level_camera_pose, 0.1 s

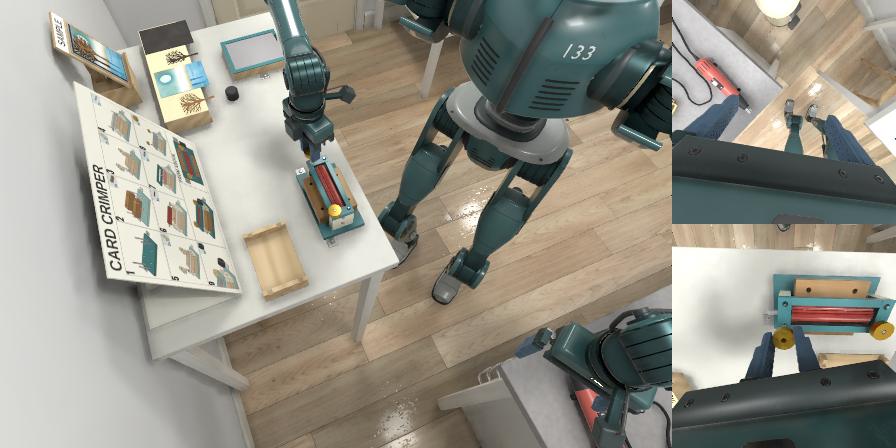R -48 717 545, 0 100 0, 60 0 -80, 25. L 335 630 74, 0 100 0, -79 0 61, 110. Base. Camera 832, 1 89 46, 100 -1 0
R488679386500600500560500420025 L584657269500600500421500561110 B500500500

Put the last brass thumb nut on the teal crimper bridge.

R488680386500600500561500421000
